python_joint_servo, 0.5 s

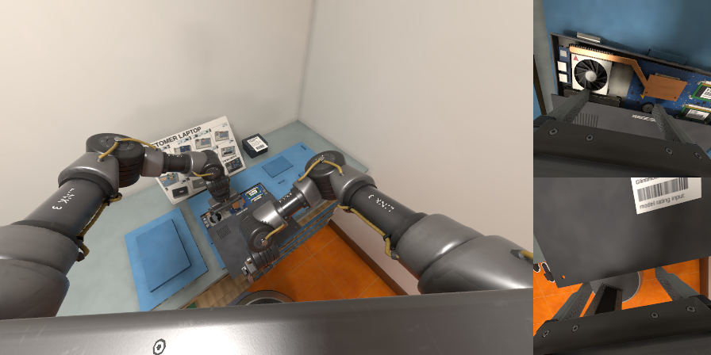R joints 68 -8 -119 107 -71 -35 -7, 291 9 881, 10 6 -99, 54 -84 0, 110. L joints 78 15 -119 79 -55 1 8, 501 141 879, -10 -7 -99, 54 -84 0, 110. Torso joints 901. Base. Camera 126 -8 1591, 62 -3 -78, -5 -100 0
right.servo_j([1.194, -0.145, -2.084, 1.874, -1.234, -0.605, -0.114])
right.gripper.move(0.110)
left.servo_j([1.360, 0.259, -2.078, 1.377, -0.961, 0.023, 0.142])
left.gripper.move(0.110)
torso.move(0.901)
base.move(0.000, 0.000, 0.000)

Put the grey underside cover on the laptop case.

right.servo_j([1.183, -0.142, -2.094, 1.852, -1.214, -0.629, -0.144])
left.servo_j([1.342, 0.250, -2.078, 1.359, -0.951, 0.037, 0.129])
